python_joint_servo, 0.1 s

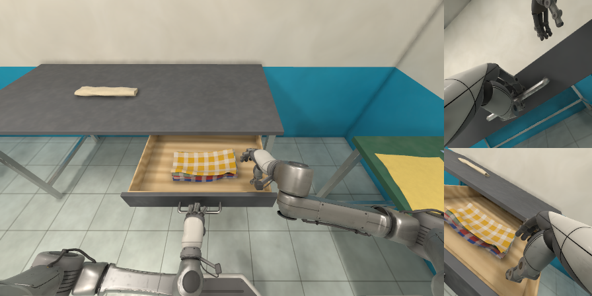R joints 27 49 -63 133 0 -65 77, 518 -99 832, 19 25 -95, 94 22 24, 74, tips 11 6 134, 25 96 135, 7 96 135, -11 97 132. L joints 17 33 -95 101 -71 -92 113, 409 81 710, 76 1 -64, -64 0 -76, 0, tips 18 -45 131, 31 -57 133, 6 -58 132, -12 -60 131. Torso joints 690. Base. Head 0 48. Camera 134 0 1387, 67 0 -75, 0 -100 0
right.servo_j([0.470, 0.857, -1.095, 2.315, 0.000, -1.133, 1.346])
right.gripper.move(0.074)
right.move_thumb(0.011, 0.006, 0.134)
right.move_index(0.025, 0.096, 0.135)
right.move_middle(0.007, 0.096, 0.135)
right.move_ring(-0.011, 0.097, 0.132)
left.servo_j([0.302, 0.568, -1.654, 1.761, -1.235, -1.613, 1.971])
left.gripper.move(0.000)
left.move_thumb(0.018, -0.045, 0.131)
left.move_index(0.031, -0.057, 0.133)
left.move_middle(0.006, -0.058, 0.132)
left.move_ring(-0.012, -0.060, 0.131)
torso.move(0.690)
base.move(0.000, 0.000, 0.000)
head.move(-0.001, 0.837)

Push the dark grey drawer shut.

right.servo_j([0.468, 0.857, -1.095, 2.315, -0.002, -1.132, 1.346])
right.move_thumb(0.011, 0.005, 0.133)
left.servo_j([0.301, 0.570, -1.658, 1.772, -1.239, -1.615, 1.960])
left.move_thumb(0.022, -0.079, 0.112)
left.move_index(0.021, -0.040, 0.124)
left.move_middle(0.006, -0.054, 0.130)
left.move_ring(-0.011, -0.056, 0.130)
